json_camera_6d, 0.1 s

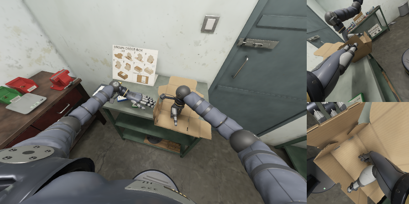R 133 118 663, -1 98 22, 0 -22 98, 96, tips 15 -12 123, 21 108 123, 4 104 126, -12 107 122, -28 104 102. L -82 42 709, 33 67 66, -91 3 41, 29, tips 55 -104 74, 26 -143 96, 5 -153 102, -18 -146 97, -39 -120 88. Base. Head 15 50. Camera 1473, 0 -64 -76
{"right": {"position": [0.133, 0.118, 0.663], "rotation": [-1.000, -0.013, 0.002, 0.004, -0.221, 0.975], "gripper": 0.096, "thumb": [0.015, -0.012, 0.123], "index": [0.021, 0.108, 0.123], "middle": [0.004, 0.104, 0.126], "ring": [-0.012, 0.107, 0.122], "little": [-0.028, 0.104, 0.102]}, "left": {"position": [-0.082, 0.042, 0.709], "rotation": [-0.257, 0.739, -0.623, -0.910, 0.033, 0.414], "gripper": 0.029, "thumb": [0.055, -0.104, 0.074], "index": [0.026, -0.143, 0.096], "middle": [0.005, -0.153, 0.102], "ring": [-0.018, -0.146, 0.097], "little": [-0.039, -0.120, 0.088]}, "base": [0.000, 0.000, 0.000], "head": [0.262, 0.873]}

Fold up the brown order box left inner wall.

{"right": {"position": [0.137, 0.131, 0.670], "rotation": [-1.000, -0.013, 0.009, 0.011, -0.168, 0.986], "gripper": 0.096, "thumb": [0.015, -0.012, 0.123], "index": [0.022, 0.111, 0.122], "middle": [0.001, 0.123, 0.122], "ring": [-0.013, 0.107, 0.122], "little": [-0.028, 0.105, 0.102]}, "left": {"position": [-0.067, 0.039, 0.706], "rotation": [-0.260, 0.733, -0.629, -0.908, 0.037, 0.418], "gripper": 0.030, "thumb": [0.056, -0.104, 0.074], "index": [0.026, -0.143, 0.096], "middle": [0.004, -0.154, 0.100], "ring": [-0.018, -0.147, 0.096], "little": [-0.040, -0.123, 0.085]}, "base": [0.000, 0.000, 0.000], "head": [0.262, 0.873]}
